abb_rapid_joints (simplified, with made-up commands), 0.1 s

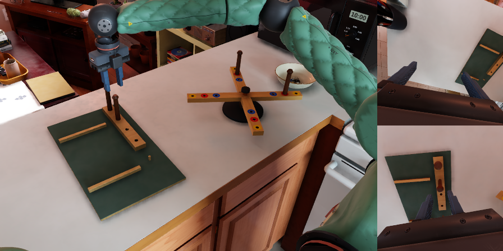R joints 113 14 -104 75 -67 88 59, 870 76 1079, 0 -1 -100, 0 -100 1, 36. L joints 132 52 -117 76 112 -103 20, 826 524 1243, 0 0 -100, 0 -100 0, 110. Torso joints 557. Camera 44 547 1655, 56 -55 -62, -68 -73 2
T_ROB_R: MoveAbsJ [112.7,13.7,-104.3,75.4,-67.2,87.6,58.7], v10, fine, tool0;
T_ROB_R: g_MoveTo 36.2;
T_ROB_L: MoveAbsJ [132.2,52.3,-117.2,75.7,111.6,-103.0,19.9], v10, fine, tool0;
T_ROB_L: g_MoveTo 110.0;
Set_torso [556.6];

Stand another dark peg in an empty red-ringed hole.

T_ROB_R: MoveAbsJ [112.4,13.7,-104.6,75.7,-67.5,87.0,59.0], v60, fine, tool0;
